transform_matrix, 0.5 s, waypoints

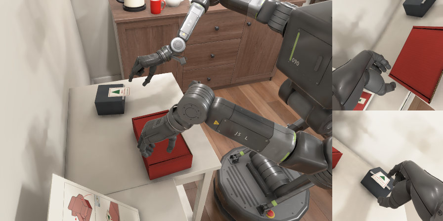R 636 -272 885, 56 15 -82, 80 17 58, 37, tips 15 11 124, 15 83 126, 6 44 74, -10 40 66, -21 39 59. L 640 120 918, -7 3 -100, -86 50 7, 36, tips 15 -22 125, 21 -72 125, 4 -73 125, -12 -73 122, -27 -75 109. Base. Camera 736 518 1444, -20 -71 -68, -96 27 0
right matrix: -0.224 0.800 0.557 0.636 0.974 0.171 0.146 -0.272 0.022 0.575 -0.818 0.885; gripper: 0.037; thumb: 0.015 0.011 0.124; index: 0.015 0.083 0.126; middle: 0.006 0.044 0.074; ring: -0.010 0.040 0.066; little: -0.021 0.039 0.059
left matrix: -0.504 -0.861 -0.066 0.640 -0.864 0.503 0.034 0.120 0.004 0.074 -0.997 0.918; gripper: 0.036; thumb: 0.015 -0.022 0.125; index: 0.021 -0.072 0.125; middle: 0.004 -0.073 0.125; ring: -0.012 -0.073 0.122; little: -0.027 -0.075 0.109
base: 0.000 0.000 0.000

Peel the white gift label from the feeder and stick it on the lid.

right matrix: -0.052 0.674 0.737 0.634 0.999 0.045 0.029 -0.262 -0.013 0.737 -0.676 0.876; gripper: 0.028; thumb: 0.015 0.017 0.124; index: 0.015 0.075 0.126; middle: 0.006 0.044 0.075; ring: -0.010 0.040 0.067; little: -0.021 0.039 0.060
left matrix: -0.504 -0.861 -0.067 0.639 -0.864 0.502 0.034 0.120 0.004 0.075 -0.997 0.918; thumb: 0.015 -0.021 0.125; index: 0.021 -0.073 0.125; middle: 0.004 -0.072 0.125; ring: -0.012 -0.074 0.122; little: -0.028 -0.076 0.109
